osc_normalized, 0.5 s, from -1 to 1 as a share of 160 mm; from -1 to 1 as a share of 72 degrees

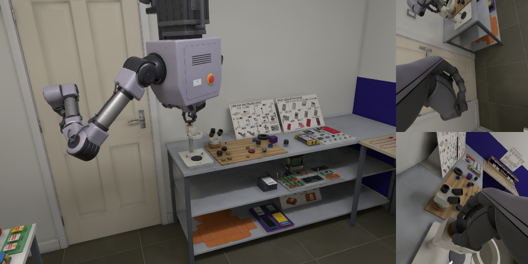R 479 -530 1039, 1 -1 -100, -62 -78 0, 30, tips 14 24 125, 22 68 125, 5 69 126, -12 43 56, -28 40 51. L 459 350 1212, 34 25 -90, -10 97 23, 0, tips 15 -40 108, 21 -51 109, 5 -44 68, -12 -41 61, -27 -38 55. Base. Camera -845 939 1639, 61 -72 -33, -77 -63 -5

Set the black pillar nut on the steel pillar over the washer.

[0.002, 0.000, 0.001, 0.000, 0.002, 0.586, 0.09, 0.007, -0.059, 0.000, 0.007, 0.051, 0.001, 0.000, 0.056, -0.001, 0.000, -0.006, 0.022, -0.002, -0.004, 0.016, 0.000, 0.000, 0.000, 0.000, 0.000, 0.000, 1.00, 0.000, 0.000, 0.000, 0.000, 0.000, 0.000, 0.000, 0.000, 0.000, 0.000, 0.000, 0.000, 0.000, 0.000, 0.000, 0.000, 0.000, 0.000]
